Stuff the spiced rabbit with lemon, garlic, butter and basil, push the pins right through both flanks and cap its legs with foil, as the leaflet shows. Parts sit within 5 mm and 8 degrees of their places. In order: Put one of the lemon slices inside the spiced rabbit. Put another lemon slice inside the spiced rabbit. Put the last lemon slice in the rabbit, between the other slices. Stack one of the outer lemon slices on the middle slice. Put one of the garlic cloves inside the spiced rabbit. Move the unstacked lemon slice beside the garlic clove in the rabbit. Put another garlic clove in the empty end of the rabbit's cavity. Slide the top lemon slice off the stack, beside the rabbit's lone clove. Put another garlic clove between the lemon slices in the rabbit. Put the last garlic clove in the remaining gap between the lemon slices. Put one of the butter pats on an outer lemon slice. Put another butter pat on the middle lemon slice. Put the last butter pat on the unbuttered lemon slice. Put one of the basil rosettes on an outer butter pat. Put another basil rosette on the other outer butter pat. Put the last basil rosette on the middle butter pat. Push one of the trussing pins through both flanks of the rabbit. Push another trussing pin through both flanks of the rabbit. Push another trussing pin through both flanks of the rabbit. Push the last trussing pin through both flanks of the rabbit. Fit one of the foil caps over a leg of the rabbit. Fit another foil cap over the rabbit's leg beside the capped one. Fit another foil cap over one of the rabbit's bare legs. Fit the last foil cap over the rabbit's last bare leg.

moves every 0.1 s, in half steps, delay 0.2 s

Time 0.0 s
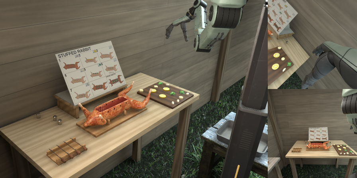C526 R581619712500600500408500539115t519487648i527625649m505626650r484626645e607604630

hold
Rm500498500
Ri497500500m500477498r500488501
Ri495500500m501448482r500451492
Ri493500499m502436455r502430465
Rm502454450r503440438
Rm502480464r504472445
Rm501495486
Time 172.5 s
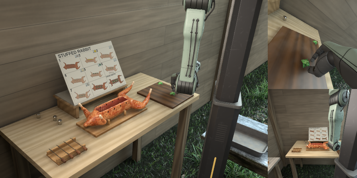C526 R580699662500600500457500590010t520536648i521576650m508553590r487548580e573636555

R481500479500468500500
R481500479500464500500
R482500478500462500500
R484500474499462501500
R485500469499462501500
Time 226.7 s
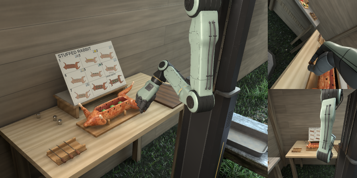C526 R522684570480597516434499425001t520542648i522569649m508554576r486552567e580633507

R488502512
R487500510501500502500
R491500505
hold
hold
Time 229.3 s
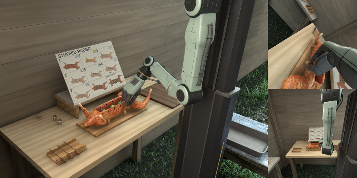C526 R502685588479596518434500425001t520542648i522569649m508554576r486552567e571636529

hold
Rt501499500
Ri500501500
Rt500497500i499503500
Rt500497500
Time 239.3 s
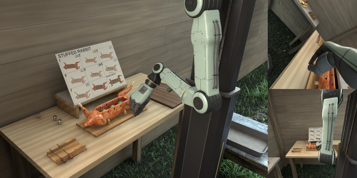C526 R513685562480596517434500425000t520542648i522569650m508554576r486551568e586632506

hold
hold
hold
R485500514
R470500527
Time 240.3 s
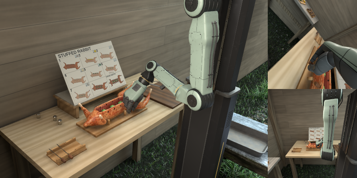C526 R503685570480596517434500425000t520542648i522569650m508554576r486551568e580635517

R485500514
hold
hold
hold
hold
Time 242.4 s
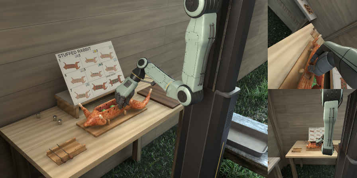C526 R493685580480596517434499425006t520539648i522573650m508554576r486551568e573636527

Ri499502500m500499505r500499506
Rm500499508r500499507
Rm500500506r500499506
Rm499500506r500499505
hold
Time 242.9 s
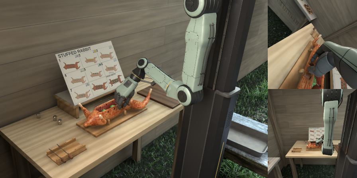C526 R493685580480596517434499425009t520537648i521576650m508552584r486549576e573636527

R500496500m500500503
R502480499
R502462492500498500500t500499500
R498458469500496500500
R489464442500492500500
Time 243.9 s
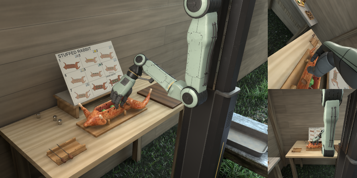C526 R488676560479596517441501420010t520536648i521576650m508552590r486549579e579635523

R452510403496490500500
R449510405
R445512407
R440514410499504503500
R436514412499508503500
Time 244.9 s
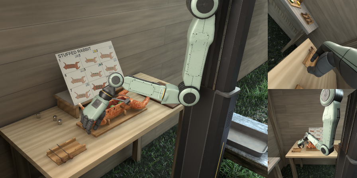C526 R456682509480597516440501420010t520536648i521576650m508552590r486549579e566636529

R433514430497506502500
R447512445498504504500
R461508462499502503500
R481504479
hold
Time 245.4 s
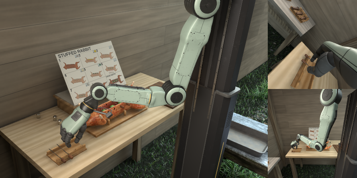C526 R439686491481597517435500424010t520536648i521576650m508552590r486549579e550633524

hold
hold
R504524495
R508546490
R509554492
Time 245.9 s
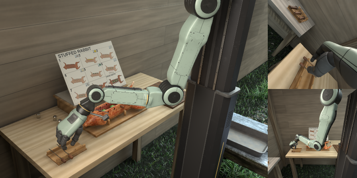C526 R438687489480596517434499424010t520536648i521576650m508552590r486549579e550633524

R505548497
R502536499
R500524500
R500512500
hold
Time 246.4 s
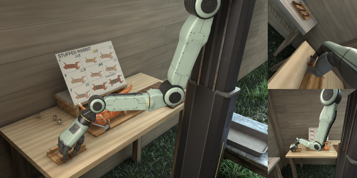C526 R439699488480597517435500424010t520536648i521576650m508552590r486549579e550633524

Ri500501500
hold
hold
hold
Rt500501500i500499500
Rt500504500i500496500
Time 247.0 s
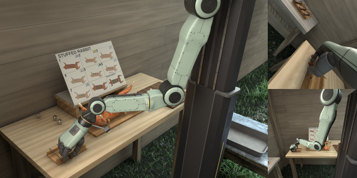C526 R439700488480597517435499424010t520536648i521576650m508552590r486549579e550633524

hold
Rt499504500i500496500
Rt499503500i500496500
Rt500503500i501496500
Rt500499500i500495500
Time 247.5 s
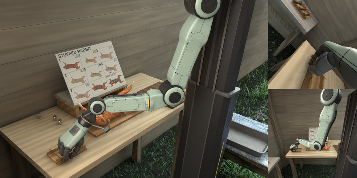C526 R439700488480597517435499424003t519540648i521572650m508552590r486549579e550633524

Rt501503499i501496499m500500499
Rt501509497i501493497m500500496r500500497
Rt502514496i502490496
Rm500500496r500500496
Rm500500496r500500497
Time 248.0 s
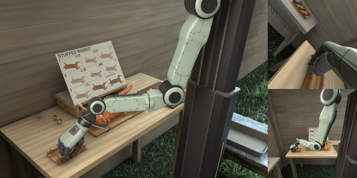C526 R439700488480597517435499424001t519541648i522569650m508552587r486549577e550633524

Rm500500496r500500497
Rm500500496r500500497
Rm500500496r500501497
hold
R500492500m500500496r500501497
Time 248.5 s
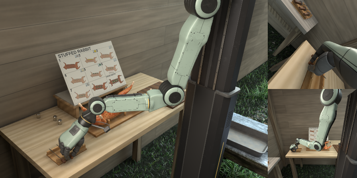C526 R439700488480597517435499424000t520541648i522569650m508553581r486549572e550633524

R503482501
R506466506m500501497r500501497
R514452512500498500500
R533442529500492500500
R555440546499486498500
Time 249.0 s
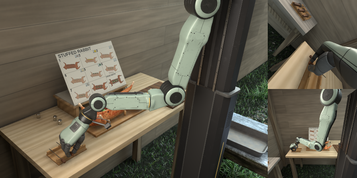C526 R441693489479596516435499424001t519542648i522569650m508554576r486551568e553634525

R569442557499484498500
R573448561502486499500
R574454563502488499500
R575456565501488497500
R576460566
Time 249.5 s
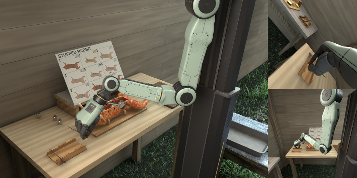C526 R459677504477596513445498416001t519542648i522569650m508554576r486551568e569636529

R577464568
R578474570501502497500
R579486572503506498500
R578502573503512498500
R575518572501514497500
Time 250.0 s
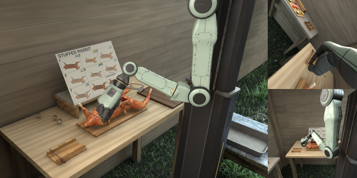C526 R480669523477596513446498416001t519542648i522569650m508554576r486551568e587635525

R568530569501514497500
R564538565502512496500
R558544563503510498500
R554548563503510498500
R544544555
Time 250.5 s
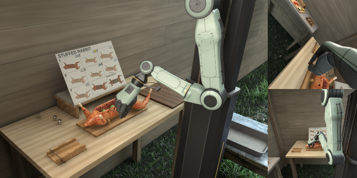C526 R499676542479597515437498422001t519542648i522569650m508554576r486551568e596631511

R533536543
R519524528501502497500
R507512512
hold
hold
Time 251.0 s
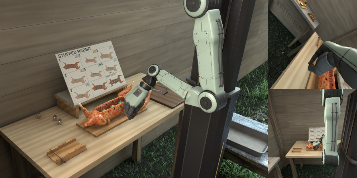C526 R507684552480597516435499424001t519542648i522569650m508554576r486551568e592631506

R498500501
R492500507
R487502510498502497500
R485502514
R487500513
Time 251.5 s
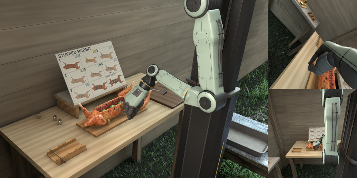C526 R505685553481597516434500425001t519542648i522569650m508554576r486551568e591632508

R492500507
Rt503511497r500501499
hold
hold
R487500513
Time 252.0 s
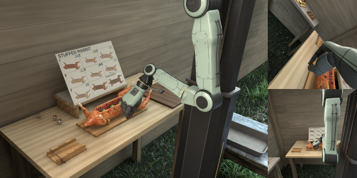C526 R503685555482597516434500425001t520542648i522569650m508554576r486551567e589632510

R470500524
R461498532
R462500534
R468500528
R476498519
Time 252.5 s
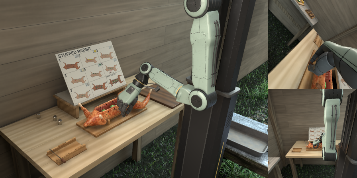C526 R496685561482597515434500425001t520542648i522569650m508554576r486552567e583634517

R483498515
R487500513
R491500508
hold
hold
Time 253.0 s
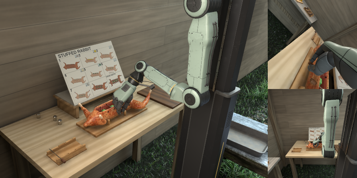C526 R491685565482597515434500425001t520542648i522569650m508554576r486552567e578635522

hold
hold
R488500512
R476500521
R476500521500498500500
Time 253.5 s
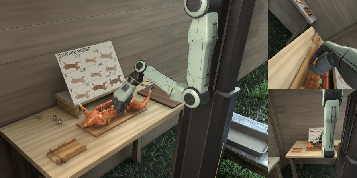C526 R490685566482597516434500425001t520542648i522569650m508554576r486552567e577635523

R481502518
R485500514
R489498509t502509498i501492498
R494498506t500503499i500497499
Rt500499500i500500499
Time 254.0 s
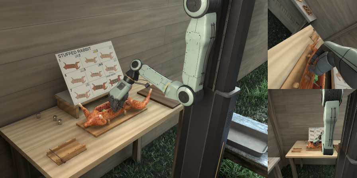C526 R485685570482597515435500424001t520542648i522570650m508554576r486552567e572636528

Ri500501500
Rt500499500i500501500
Rt500499500i500501500
Rt500497500i500503500
Rt500496500
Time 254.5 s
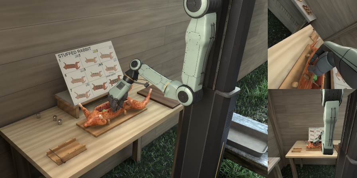C526 R485685571482597515435500424004t520540648i522571650m508554576r486552567e572636528

hold
Rt500499500
hold
hold
R502482499
R500462493i499501500m500500502r500498504
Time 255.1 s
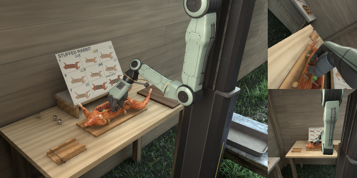C526 R485685571482597515435500424008t520536648i522574650m508554576r486552567e572636528

R485456479500496500500t499500500i499502500m500499509r500497507
R463460461500492500500t499499500m500500507r500497508
R442474446500486500500m500500504r500499507
R428490433498484501500i500501500m500498505r500500506
R424500426498484501500m500498505
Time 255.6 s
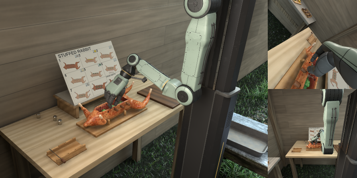C526 R478675563481597515439500421010t519536648i521576650m508553583r486548576e570636530

R428504422498486501500m499500506
R434506416498490501500m499501502
R441510412498492501500m500501502
R446512409
R451514408499502503500
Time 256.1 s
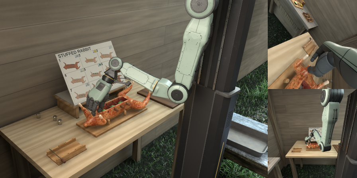C526 R458676540480597513449501414010t519536648i521577650m508552589r486549579e560635533

R453516405499506503500
R455516404498508504500
R456516403498512504500
R459518403499514503500
R459520403499512503500
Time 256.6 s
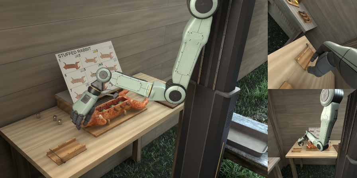C526 R445680514480597514443500418010t519536648i521577650m508552590r486549579e555634530

R456518403499512503500
R459518408499510503500
R463516413500508504500
R471512431
R480508451
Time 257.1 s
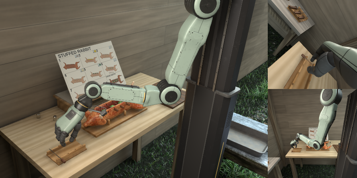C526 R434685489481597517435501424010t519536648i521577650m508552590r486549579e545632523

R490506476
R498502492
hold
hold
R504522495500502500500
